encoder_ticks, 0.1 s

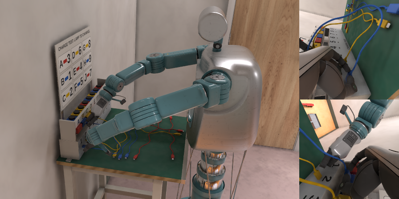R joints 85 -7 -93 54 73 -32 -36, 597 167 148, 56 5 -83, -3 100 4, 4, tips 20 33 106, 20 59 107, 6 45 62. L joints 92 43 -127 77 8 17 31, 593 217 49, 57 -6 -82, -3 99 -10, 4, tips 16 -34 107, 18 -59 107, 7 -45 62. Torso joints 317. Base. Camera 155 1277 847, 13 -89 -43, -98 -17 5
3014,1972,993,2668,2874,1683,1644,4,20,33,106,20,59,107,6,45,62,3098,2536,607,2926,2143,2238,2398,4,16,-34,107,18,-59,107,7,-45,62,317,0,0,2048

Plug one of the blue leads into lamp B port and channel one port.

3007,1960,1002,2627,2903,1685,1598,0,20,49,98,21,44,98,7,44,63,3094,2522,607,2892,2145,2255,2403,0,18,-50,98,21,-44,97,7,-45,63,317,0,0,2048
